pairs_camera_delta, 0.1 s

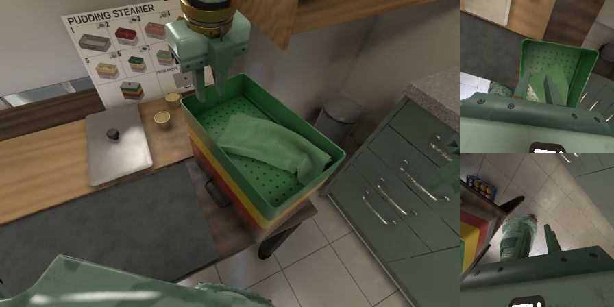R 378 52 356, 0 58 81, 98 18 -13, 28. L -37 -116 381, -7 50 86, 86 -41 31, 29. Base. Head 12 55. Camera 1307, 0 -57 -82

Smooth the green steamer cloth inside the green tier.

R: position x=+0 y=+0 z=+0 | L: position x=+28 y=+32 z=-16 rotation rx=-1.5 ry=+0.2 rz=-1.4 | base forward=+0 left=+0 turn_left=+0.0 | head pan=+0.2 tilt=-0.1
